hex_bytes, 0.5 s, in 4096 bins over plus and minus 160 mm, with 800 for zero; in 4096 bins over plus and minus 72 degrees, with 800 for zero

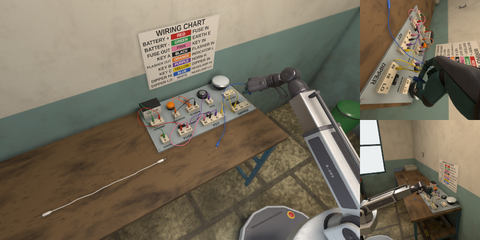R 364 671 773, -3 79 62, -100 3 -9, 0, tips 17 37 105, 22 56 103, 7 33 70, -8 29 64, -17 31 56. Base. Camera 841, -2 76 65, 100 3 0

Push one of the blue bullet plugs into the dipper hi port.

6FB9349645DC78A593FFF80380E7F3800800800800800800800800800800800800800800800
